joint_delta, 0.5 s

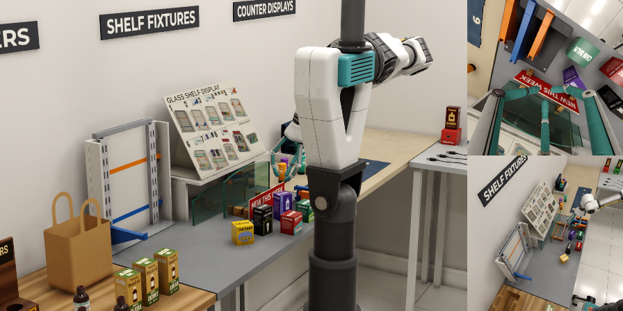R joints 41 86 -70 107 69 -47 -65, 487 -546 131, 31 2 -95, -7 100 0, 28, tips 0 -21 199, 17 11 199, -18 10 199. Torso joints 494. Base. Camera -739 1393 837, 57 -77 -27, -80 -59 -1

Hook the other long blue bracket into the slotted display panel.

R478513503347666539278500t500500500i500500500m500500500 B500500500
